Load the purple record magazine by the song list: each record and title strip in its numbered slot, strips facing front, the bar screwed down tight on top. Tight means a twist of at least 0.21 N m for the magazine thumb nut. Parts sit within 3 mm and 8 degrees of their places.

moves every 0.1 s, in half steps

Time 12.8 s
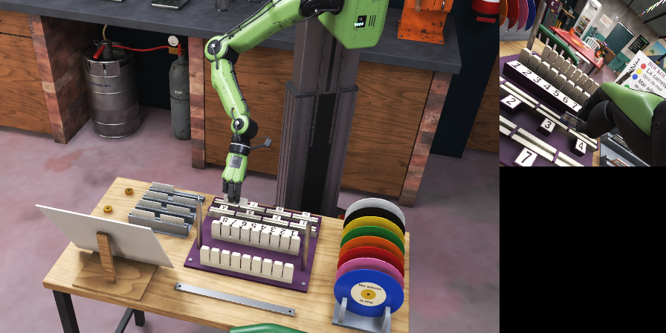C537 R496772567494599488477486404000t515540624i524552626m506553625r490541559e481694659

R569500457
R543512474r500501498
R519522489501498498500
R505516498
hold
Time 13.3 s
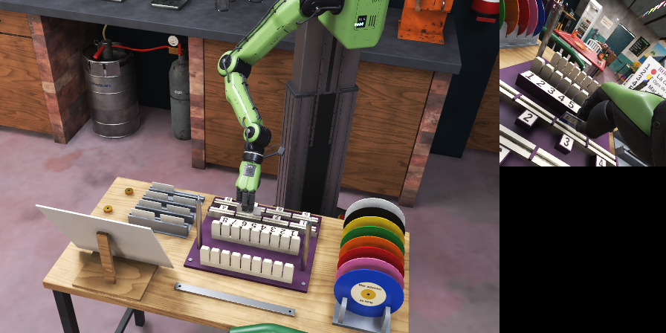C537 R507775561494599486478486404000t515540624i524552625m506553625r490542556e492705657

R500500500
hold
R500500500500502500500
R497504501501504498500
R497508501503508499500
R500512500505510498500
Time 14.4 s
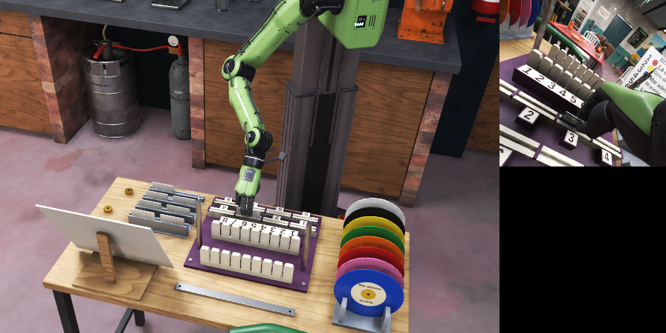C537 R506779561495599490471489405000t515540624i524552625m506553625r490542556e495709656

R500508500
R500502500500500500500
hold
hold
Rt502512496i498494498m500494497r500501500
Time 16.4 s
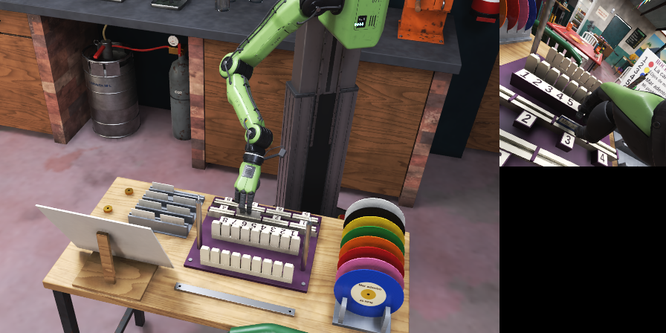C537 R505775562495599489471488405013t515533624i524561626m506561625r490540566e493707657

R453470515494496499500
R425484524494494495500
R403496532495490491500
R388504536500488487500
R383508538502488486500
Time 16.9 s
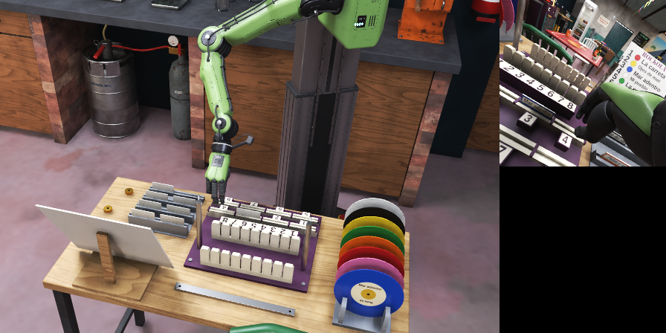C537 R482773569503599485477486404013t515533624i524561626m506561625r490540566e475685657

R381508541505490485500
R382504549503492484500
R386502555502494486500
R390500561498496490500
R400500563494498493500
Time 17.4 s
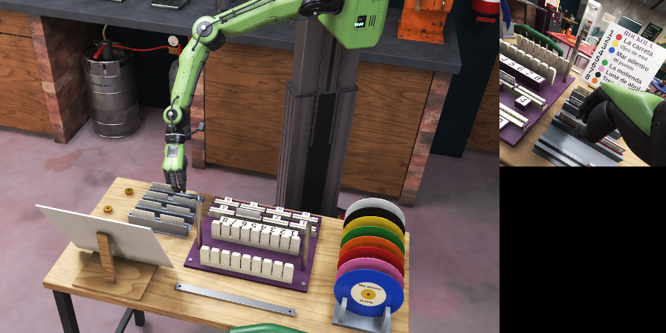C537 R450774583517598487482490402013t515533624i524561626m506561625r490540566e471676655

R411502562493502497500
R428502555492506498500
R446506545493506501500
R469518528493506506500
R490528511494506508500
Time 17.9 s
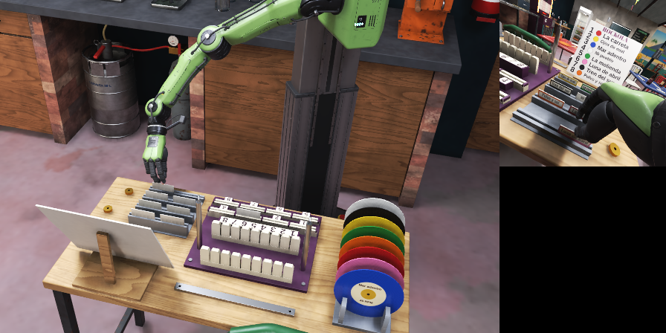C537 R436776595515597479478483404013t515533624i524561626m506561625r490540566e475684657

R501520503497504505500
hold
hold
R500500500
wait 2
R498508499499502502500
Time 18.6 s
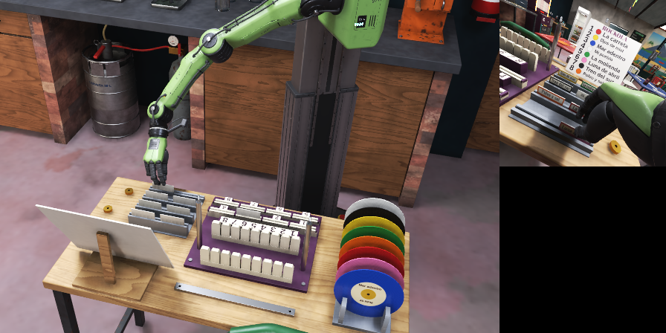C537 R436778595513597479477482404013t515533624i524561626m506561625r490540566e476687657

R497516501497504505500
R499522502497506505500
R501524503497506505500
R502522501497504505500
R501514498498502504500
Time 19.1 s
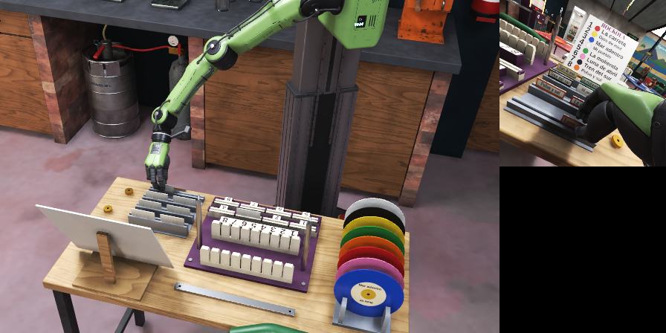C537 R435784595508597476474479406013t515533624i524561626m506561625r490540566e480693655

R500508500499502502500
hold
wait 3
Rt500505500i500494500m500495500
hold
Rt500505500i500494500m500495500
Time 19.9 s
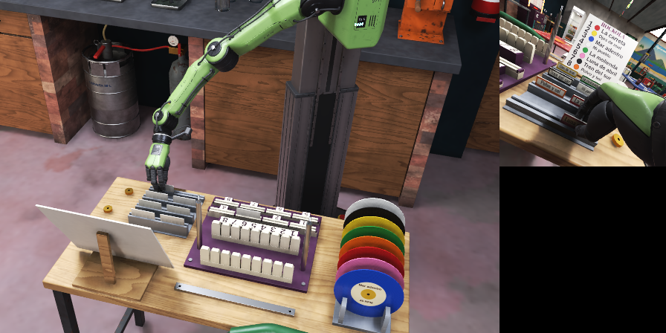C537 R435784595507597476473478406006t515536624i524557626m506557625r490540566e481694655

Rt500505500i500493500m500495500
Rt500504500m500495500
Rm500495500
Rt501507497i498495497m500498498r500501499
Rt502514494i498494497m499497497r500500497
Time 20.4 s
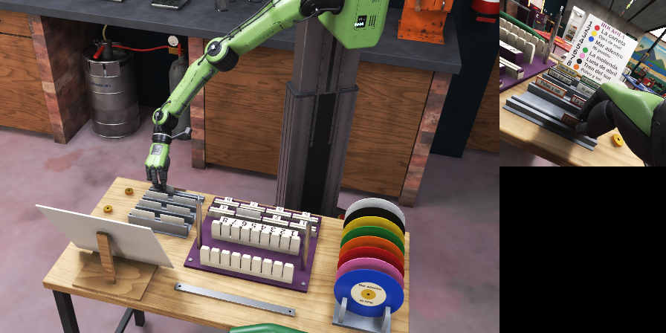C537 R435784595507597476473478406000t515538625i524551626m506552626r490540566e481694655

R500496500t503519492i498493497m499495496
R498480499502496496500i498495497r500500497
R503464495504492491500t503520492i498494497r500500497
R526466483508492488500
R550478473510492487500t503519493i499495498m500494498r500500497
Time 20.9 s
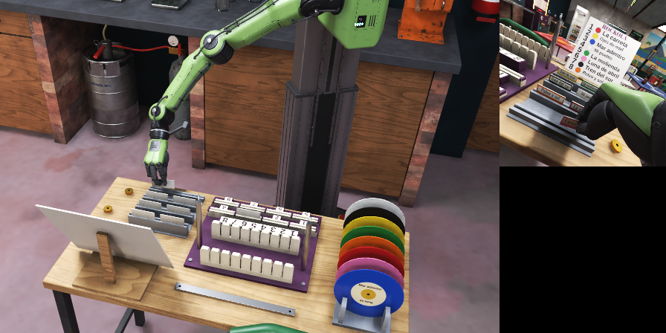C537 R437779593513597479476483404000t514539624i523549625m506552624r490540561e476687657

R580490462511494490500
R603498455512496493500t504519493i499496498r500501497
R619502454511500496500
R624498457
R628494463502502501500m499493496r500501498
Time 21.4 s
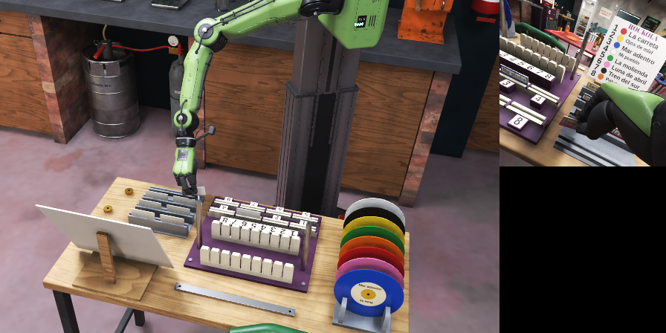C537 R465778583519598489477493403000t514539624i523549625m506552625r490541558e472679658

R630492468501502503500
R630492473497502505500
R630492473496504505500r500502499
R629490474494504504500
R627490474496502505500
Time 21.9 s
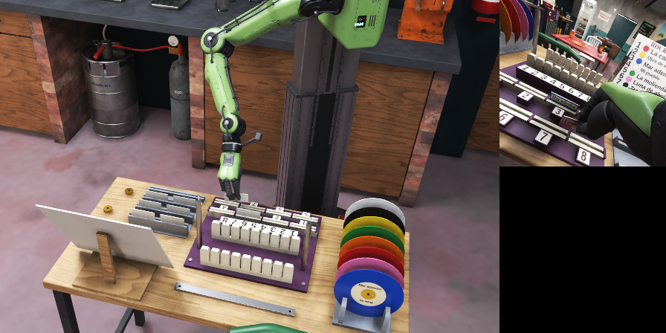C537 R500776575514598486474490404000t514539624i523549625m506552625r490543556e479690663

R622492476498500504500
R613494480501500503500
R596498483504498502500
R577504487504498500500
R545514493
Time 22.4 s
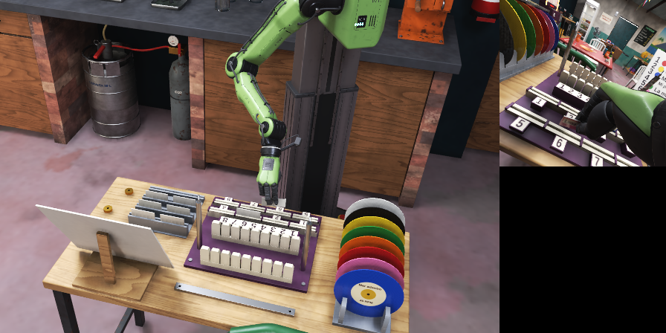C537 R526775570512598486475489404000t514539624i523549625m506552625r490544555e499711666

R521522499503498499500
R505516503
hold
hold
hold
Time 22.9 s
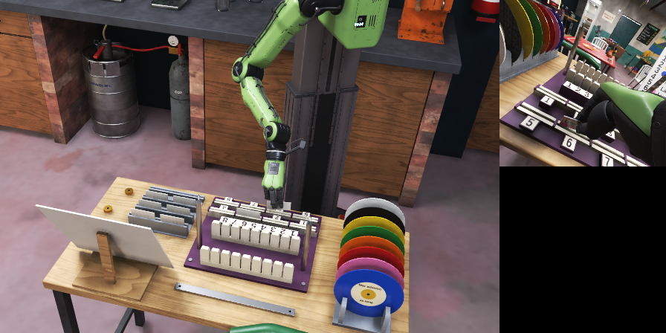C537 R530778569512599488476491403000t514539624i523549625m506552625r490544555e503714666

R500502500501502498500
R499506497506510496500
R499508497509518495500
R501510498509518495500
R501512498506514496500
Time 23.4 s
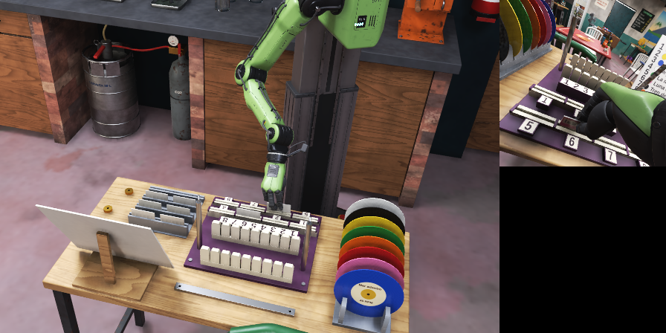C537 R530780569514599492464497407000t514539624i523549625m506552625r490544555e506716664

R499512497506512496500
R500512500505508498500
R500510500503504499500
R501510498
R500508500
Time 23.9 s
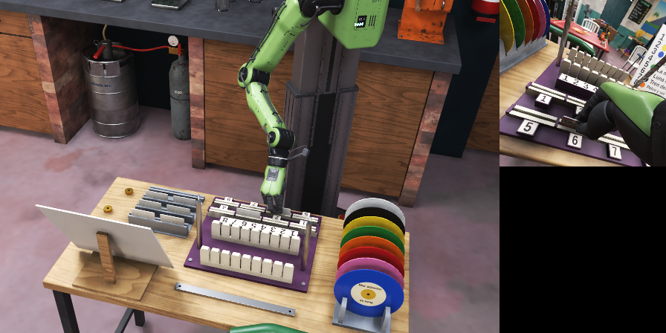C537 R530783569515599494460501408000t514539624i523549625m506552624r490544555e508717663

hold
R498502504t505520493i499497499m500494498
hold
hold
Ri499495498m499492496
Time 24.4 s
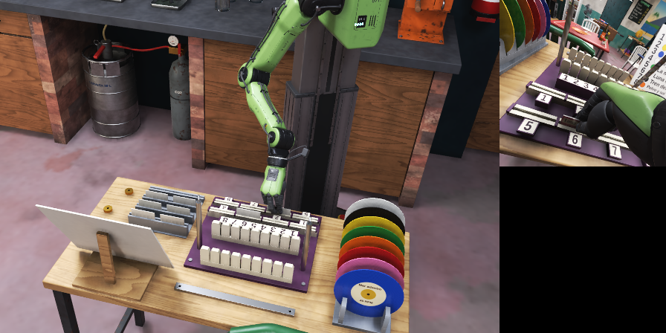C537 R530783569515599494460501408000t515540624i524550626m507553626r490544555e508717663

Rt504517493m499493496
Rt502508497i499498499m499497498
Rt500499500i500501500m500501500
Rt500499500i500503501m500502500
Rt500498500i500504501m501503501
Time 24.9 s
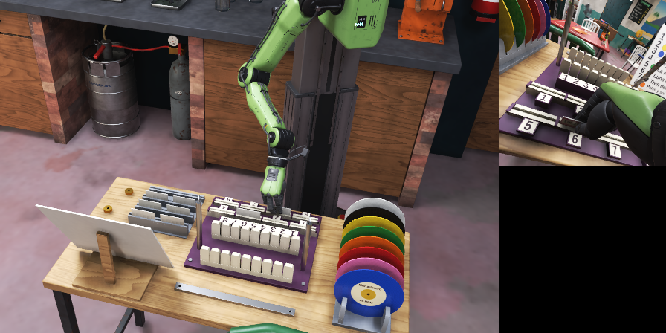C537 R530783569515599494460501408000t514537625i524550625m507554625r490544555e508717663

R500500500t500497500i500506501m500504500
Rt501494500i501512500m500506500r500498503
Rt501494500i500512501r500497506
Rt501498500i500508499r500498507
Rt500501500i500502499r500498506
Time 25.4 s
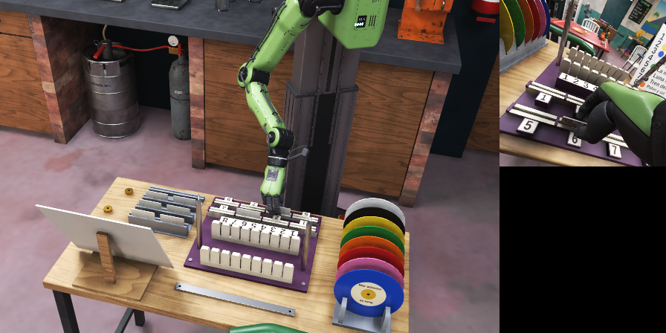C537 R530783569515599494460501408014t515531625i523561626m507560625r490541561e508717663

Rr500499505
hold
Rm499501500
R500488500
R500472500
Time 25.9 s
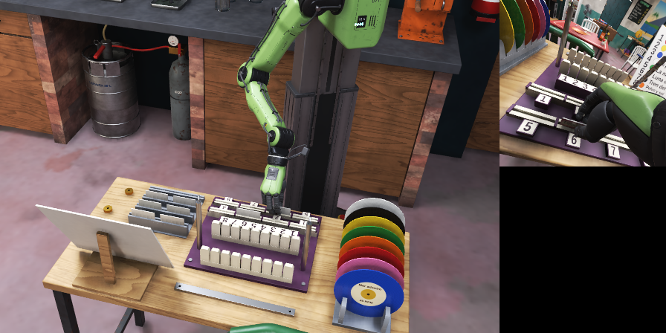C537 R530781569515599494460500409013t515533625i524560625m506561625r490540566e508717663

R488464503496500503500
R468464507494500504500
R440472510493498506500
R415480511492496507500
R395488512492494507500
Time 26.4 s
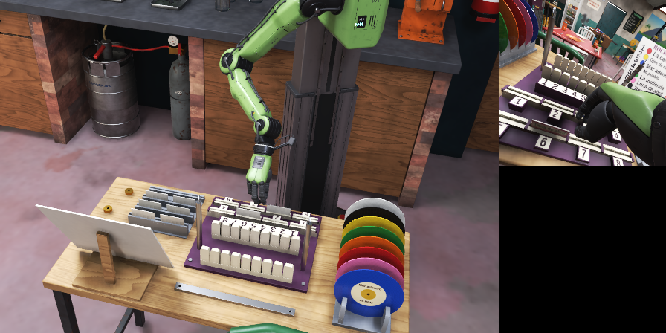C537 R515774571510599488462493408013t515533625i524560625m506561625r490540566e493706664

R383492509493492506500
R379496507496490503500
R378498505501490503500
R380498506503490504500
R380498506504490502500
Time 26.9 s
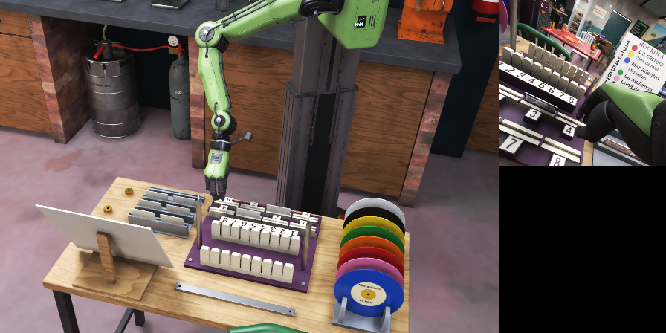C537 R485773573509599487470491405013t515533625i524560625m506561625r490540566e473681657

R384498507502492501500
R394496510502494501500
R408498512501494503500
R423500513498496504500
R451510510495498502500
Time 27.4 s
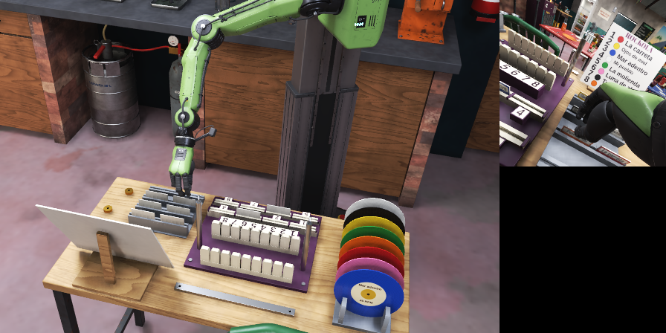C537 R458772575508599489476491403013t515533625i524560625m506561625r490540566e470674653

R480522506492500503500
R497522501
R503512499
hold
hold
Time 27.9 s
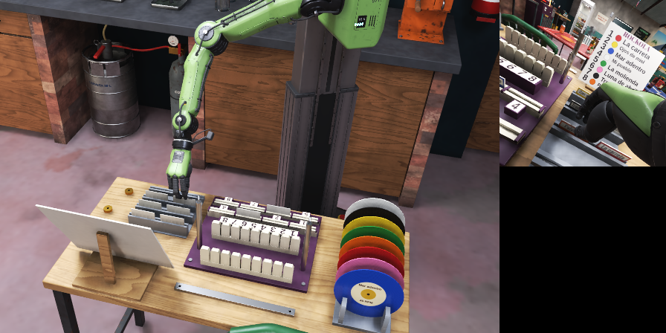C537 R455776576507599485476487404013t515533625i524560625m506561625r490540566e473680655

R497506501497500501500
R496514500496500503500
R496522503496502503500
R502524501495502502500
R502522501
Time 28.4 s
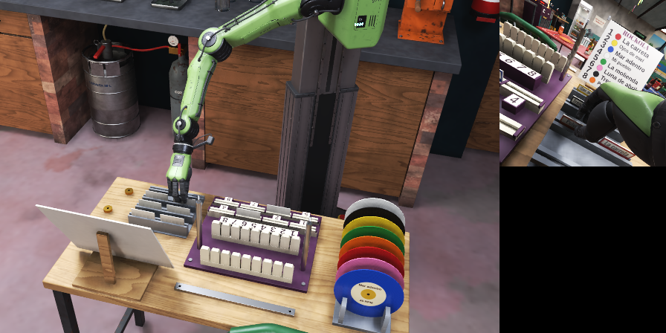C537 R455781576506598481476483404013t515533625i524560625m506561625r490540566e476686656

R500516500497502501500
R500510500
R500504500499500502500
hold
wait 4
R503498499
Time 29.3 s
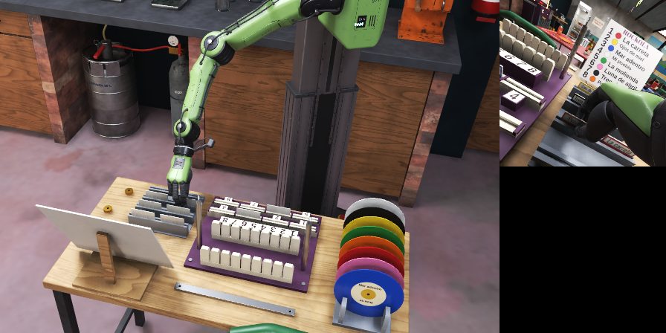C537 R455783576505598480475482405013t515533625i524560625m506561625r490540566e478689656

hold
R500498500500500500500
hold
hold
Rt500506500i500495500m501496500
hold
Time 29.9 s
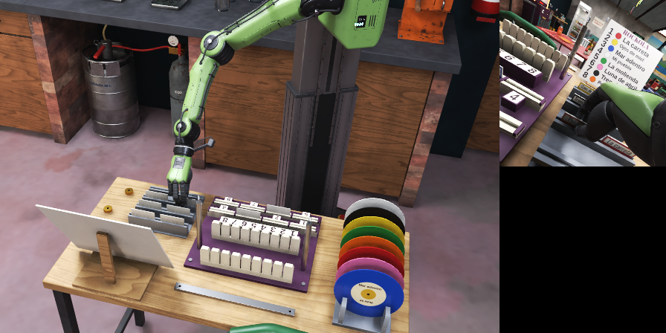C537 R455782576505598481475482405008t515535625i524558626m506559625r490540566e477689656

Rt500506500i500494500m500495500
Rt500506500i500494500m500495500
Ri500494500m500495500
Rt500501499i500499499m500495500
Rt501506498i499496498m500499499
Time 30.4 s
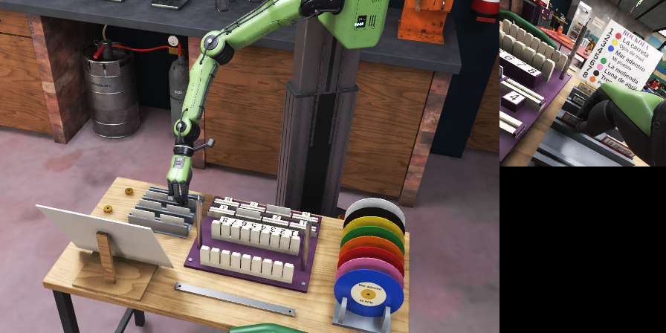C537 R455782576505598481475482405000t515539625i524553626m507553626r490540566e477689656

Rt501514495i498494497m499497497r500501498
Rt502520492i498492497m499495496r500500497
Rt502519492i498491496m499493496
R500490500501500498500t502518493r500500497
R501474498505498498500r500500497
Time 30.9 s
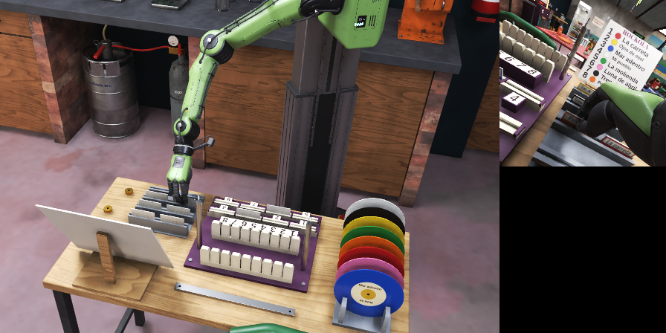C537 R455781576505598481475483405000t515541624i525553625m506554625r490540562e477688656

R511466496507498499500
R530466497510498498500r500501497
R555474500511498496500
R582484503511498496500
R597492506507498499500r500501498
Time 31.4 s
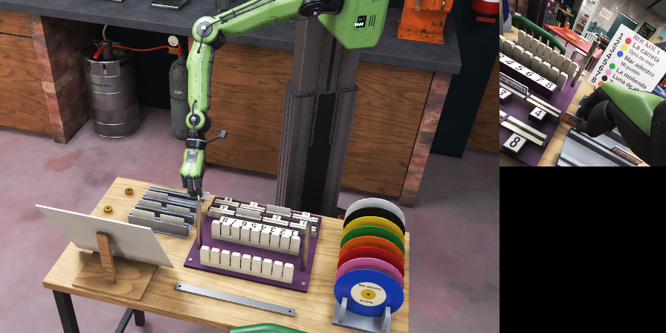C537 R469774576508599490477492403000t515541624i524553625m506554625r490541558e471676655

R600498509506500501500
R591500514
R575502513r500501498
R553510509
R526520506498500499500
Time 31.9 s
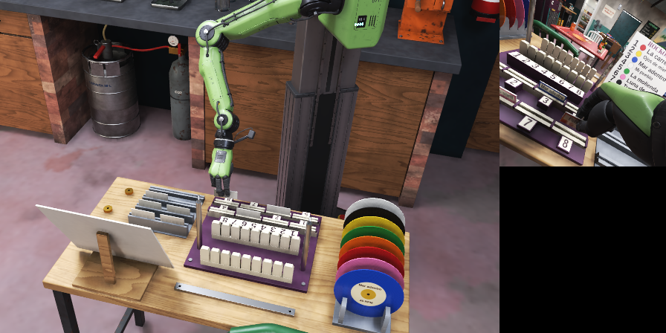C537 R489776579507599492476494403000t515541624i524553625m506554625r490543555e473681660

R508518502
R502510501
hold
hold
hold
R500502500500502500500
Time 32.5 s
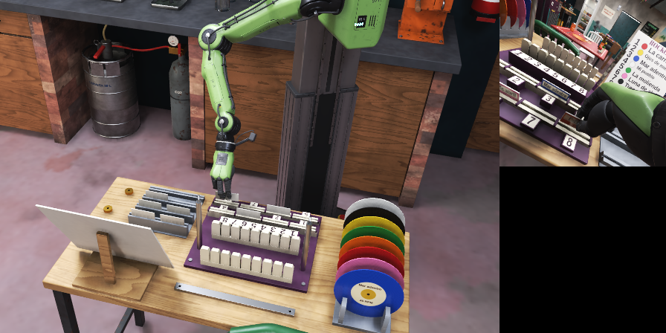C537 R489778579507599491476493403000t515541624i524553625m506554625r490543555e475685662

R499506502500506500500
R499510502501508498500
R501512503501506498500
R502512501500504500500
R500512500
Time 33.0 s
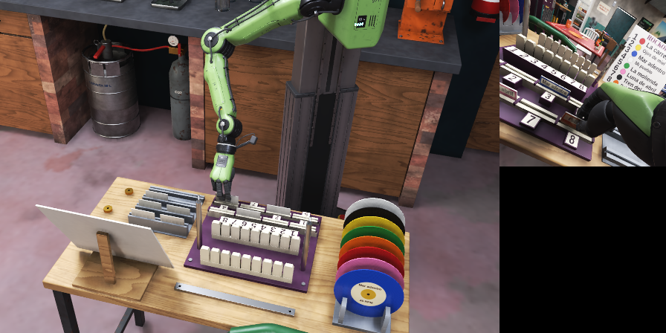C537 R489781580507599491471493405000t515541624i524553625m506554625r490543555e477688663

R500512500
R500510500
R500508500
R502504501
R502502501
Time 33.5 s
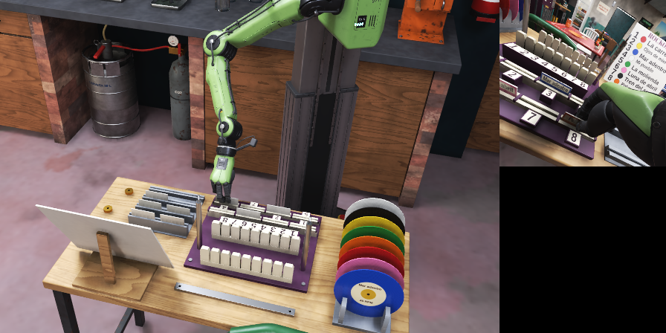C537 R489783580507599490471493405000t515541624i524553625m506554625r490543555e479691664

hold
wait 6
Rt502511496i498495498m500496498
Rt500502500i500499500m500499500
Rt500499500i500501500m500501500
Rt500498500i500502500m500503500
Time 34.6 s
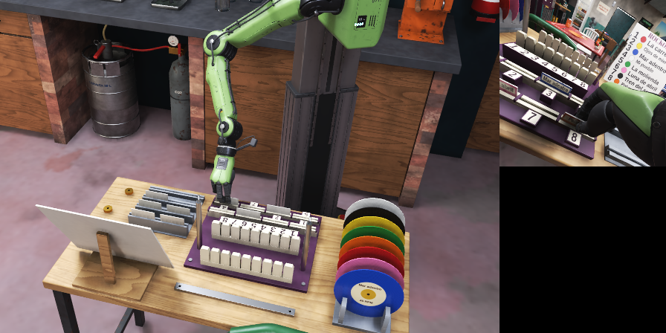C537 R489783580507599490471493405000t514540625i525554625m506555625r490543555e479691664

Rt500497500i500504500m500504500
Rt500494500i500506500m500506500r500499502
R500500500m500504500r500499505
Rm500502500r500498508
Ri499501500r500498507
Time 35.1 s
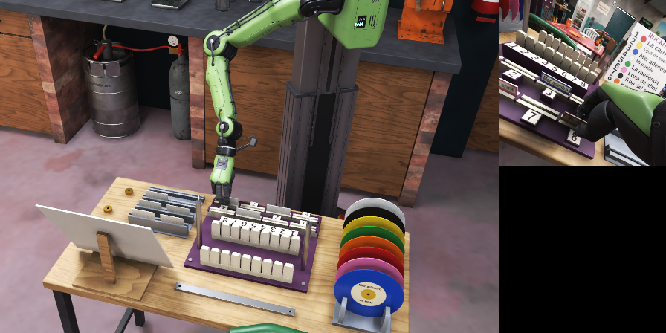C537 R489783580507599490471493405012t514534625i525560625m506561625r490541561e479691664

Ri499501500r500499505
Rr500500503
Rr500500502
R500492500
R501476498
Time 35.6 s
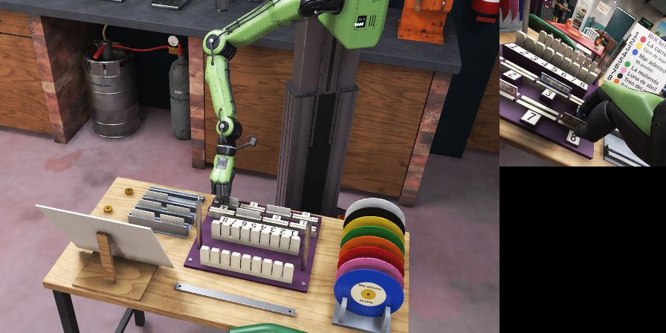C537 R489782580507599491471493405012t514533625i524561625m506561625r490540566e479690664

R492462498503500499500
R468458498504498497500
R438462495503494495500
R409468492504492491500
R387472491503492488500
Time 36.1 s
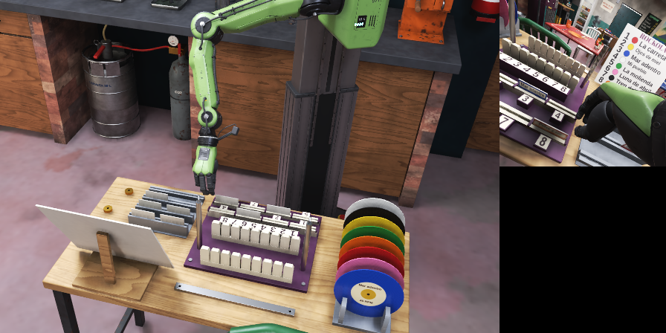C537 R474772578513599494475498403012t515533625i524561625m506561625r490540566e469672654

R375468492502494490500
R374462500500494491500
R381458508497496492500
R395456512494498493500
R414458515493500497500
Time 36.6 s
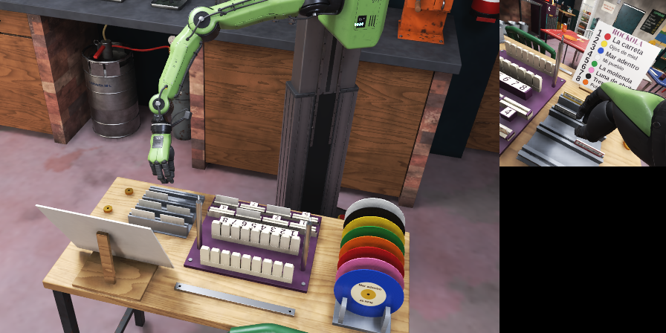C537 R442761579521598493479498402012t515533625i524561625m506561625r490540566e467665647

R431466514494500499500
R452474513496500500500
R468482507496500500500
R485490504
hold
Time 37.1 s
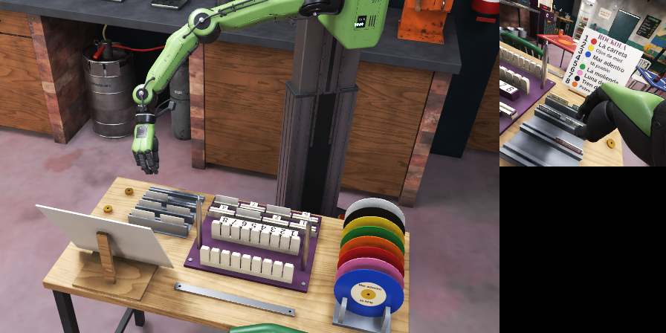C537 R433756581521597490479494402012t515533625i524561625m506561625r490540566e468666647

hold
hold
R500506500e500506500
R500520500e500520500
R500538500e500536500
R501550498e501546503
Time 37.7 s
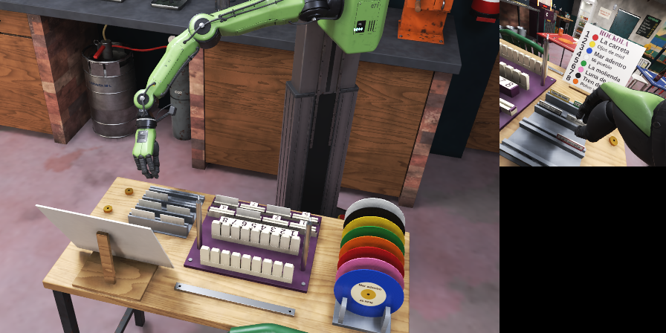C537 R433760582521597489479494402012t515533625i524561625m506561625r490540566e468671647

R501556498e501550503
R501552498501500498500e501548503
R498546499e500544500
R496542498e499542497
R498534499e498536495
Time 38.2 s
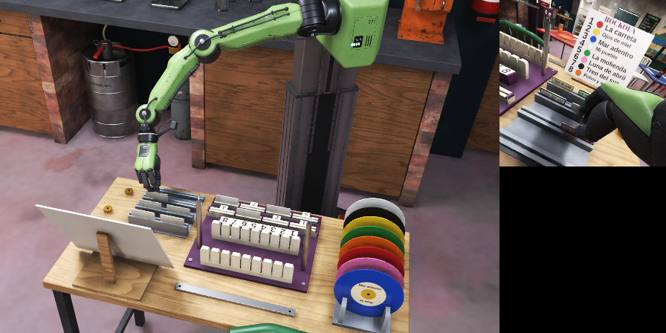C537 R433775582521597489478494403012t515533625i524561625m506561625r490540566e468684648

R499516497
hold
R502498501
hold
hold
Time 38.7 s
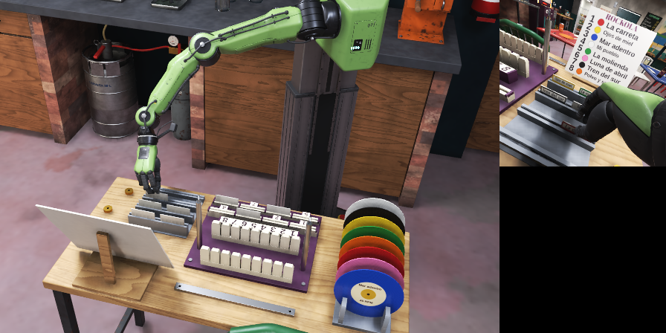C537 R433776582521597490478494403012t515533625i524561625m506561625r490540566e468686647

R497510501498502504500
R497518501497504505500
R499522502497504507500
R499524502495504506500
R500522500496504505500
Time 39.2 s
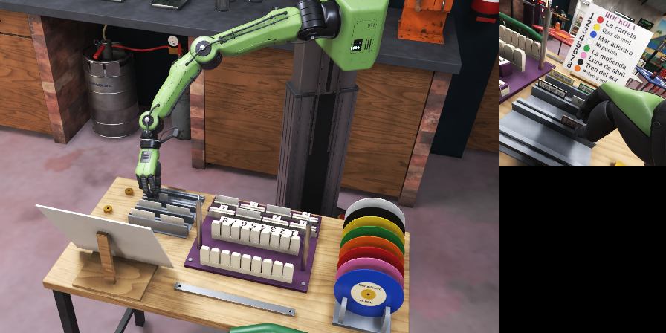C537 R432781582516598485475490404012t515533625i524561625m506561625r490540566e469690649

R500516500497504505500
R502510501
hold
R500500500
hold
hold
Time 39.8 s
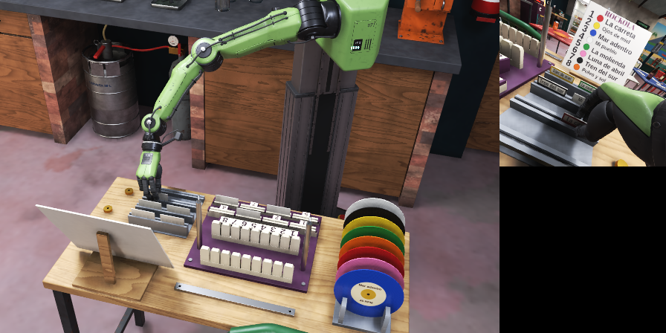C537 R432783582514598485474488404012t515533625i524561625m506561625r490540566e469692650

hold
Rt500506500i500495500m500496501
hold
Rt500506500i500495500m500495500
Rt500506500i500495500m500494500
R500490500502498496500i500495500m500494500
